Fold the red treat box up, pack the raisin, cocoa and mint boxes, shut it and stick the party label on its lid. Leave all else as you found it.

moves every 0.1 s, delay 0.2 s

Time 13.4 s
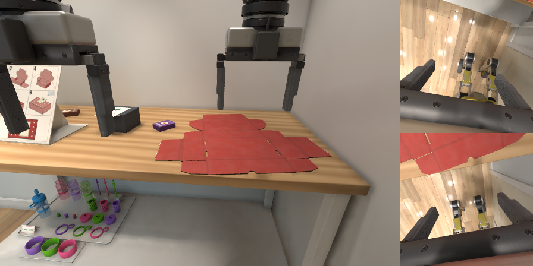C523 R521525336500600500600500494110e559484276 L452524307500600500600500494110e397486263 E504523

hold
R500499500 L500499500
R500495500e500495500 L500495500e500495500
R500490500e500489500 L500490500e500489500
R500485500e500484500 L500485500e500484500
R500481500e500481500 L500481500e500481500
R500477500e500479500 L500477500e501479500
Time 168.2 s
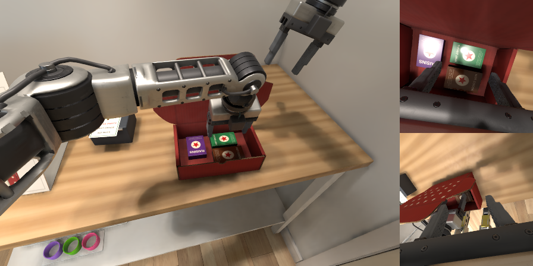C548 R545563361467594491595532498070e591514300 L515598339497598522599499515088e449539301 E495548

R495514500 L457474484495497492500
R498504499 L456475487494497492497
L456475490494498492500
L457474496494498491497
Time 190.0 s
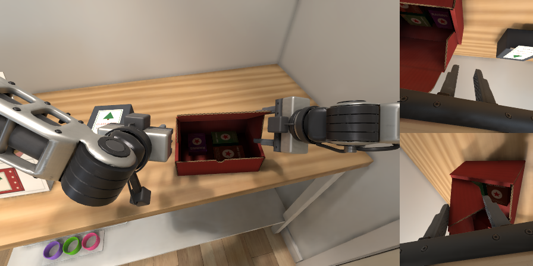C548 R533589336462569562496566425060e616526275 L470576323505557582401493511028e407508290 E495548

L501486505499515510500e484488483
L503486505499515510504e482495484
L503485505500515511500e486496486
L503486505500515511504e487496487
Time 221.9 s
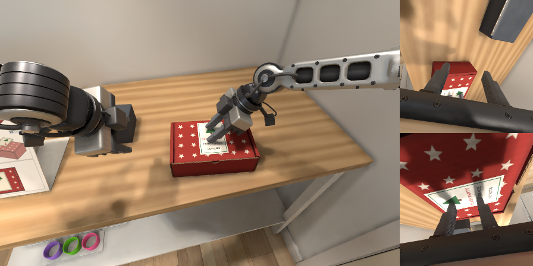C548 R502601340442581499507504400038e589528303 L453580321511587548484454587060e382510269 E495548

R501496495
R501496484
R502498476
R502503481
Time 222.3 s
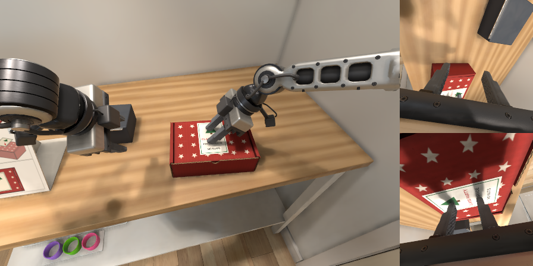C548 R502600337442582499507503400038e591527301 L452580321511587548484454587060e383509269 E495548

R501507492e500499500
R500507498e497501502
R500506499e498501501
R500507499
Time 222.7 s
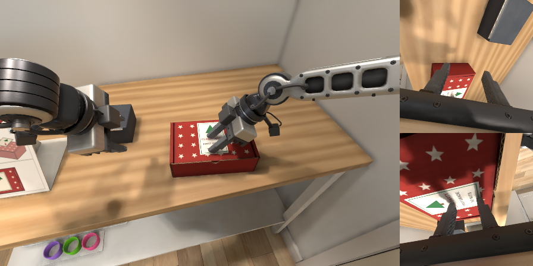C548 R503602331442581499507504400038e592526300 L452580321511587548484454587060e383510269 E495548

hold
hold
hold
R501495499
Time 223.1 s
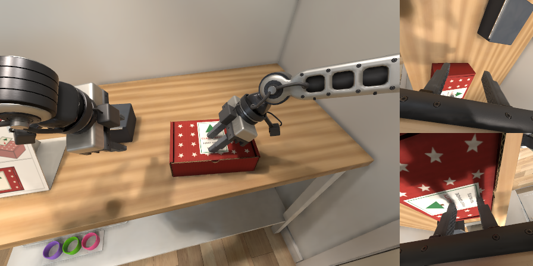C548 R503601331442581499507504400037e592525301 L452579321511587548484454587060e383509269 E495548

R504483500500500499505
R516473503501500499500
R531474504502501499506
R541481505502502499500
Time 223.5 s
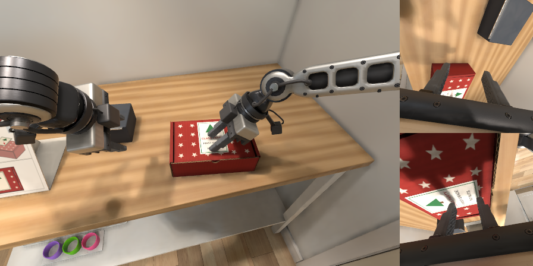C548 R504597331442582499507503400041e593523299 L452580321511587548484454587060e383509269 E495548

R545487506502502499505
R546490506503501498500e526499473
R546490506503501498505e523498473
R546491506503502499500e521500472
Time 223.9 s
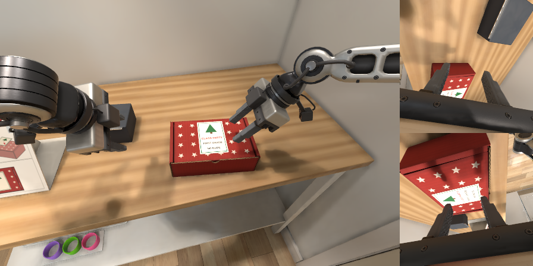C548 R523588333444583503504507400052e608521286 L452580321511587548484454587060e382509269 E495548

R545492506502502499500
R537493505502501498500
R526495503
R513497502
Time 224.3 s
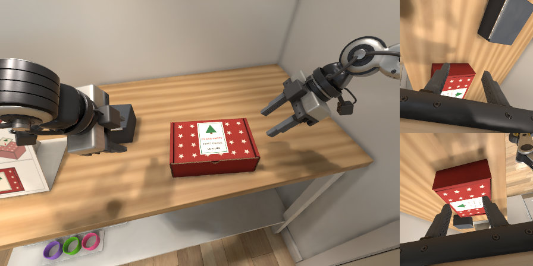C548 R542585336445583508502511401057e616522275 L452580321511587548484454587060e382509269 E495548

R504499501500500500503
hold
hold
hold
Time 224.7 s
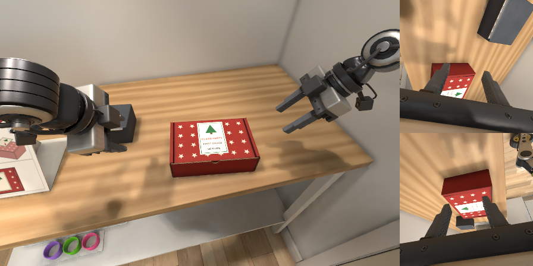C548 R547584337446584509502512401058e617523274 L452580321511587548484454587060e383509269 E495548

hold
hold
hold
R499500500
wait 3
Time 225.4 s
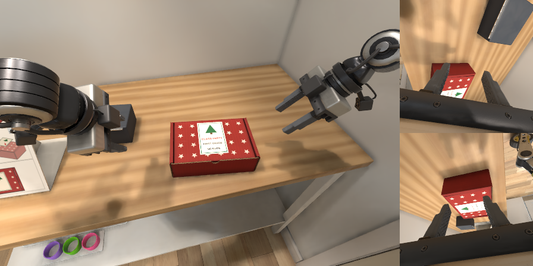C548 R547584337446584509502512401060e617523274 L452580321511587548484454587060e383509269 E495548

hold
hold
hold
hold
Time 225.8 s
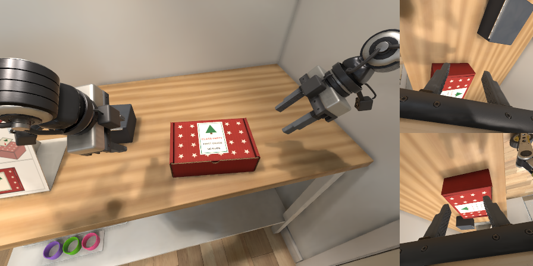C548 R547584337446584509502512401060e617523274 L452580321511587548484454587060e383509269 E495548

hold
hold
hold
hold
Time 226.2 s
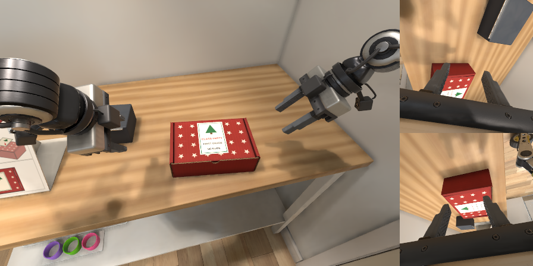C548 R547584337446584509502512401060e617523274 L452580321511587548484454587060e383509269 E495548

done
